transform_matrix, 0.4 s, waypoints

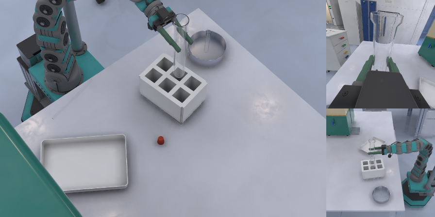R 608 216 1082, 98 -4 -17, -4 -100 0, 41. Camera 1335 -492 2391, -38 33 -86, 64 77 1
matrix: 0.169 -0.037 0.985 0.608 -0.005 -0.999 -0.037 0.216 0.986 0.002 -0.169 1.082; gripper: 0.041

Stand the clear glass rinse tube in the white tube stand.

matrix: 0.173 -0.034 0.984 0.607 -0.006 -0.999 -0.034 0.217 0.985 0.000 -0.173 1.039; gripper: 0.033
